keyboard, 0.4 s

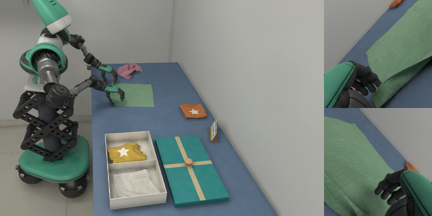R -235 962 1646, 28 96 5, 86 -27 44, 51, tips 15 13 124, 21 80 125, 4 80 125, -13 76 122, -29 77 110. L -313 960 1914, 27 96 6, -96 27 6, 50, tips 15 -14 125, 21 -80 126, 4 -77 126, -13 -79 122, -28 -81 109. Base. Camera 990, 4 52 85, 100 -7 0

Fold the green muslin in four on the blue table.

R> a2 r6 s1 x1 thumb 0 1 0 middle 0 -1 0 little 2 1 0 L> a3 r6 s1 thumb 0 -2 0 index 0 2 0
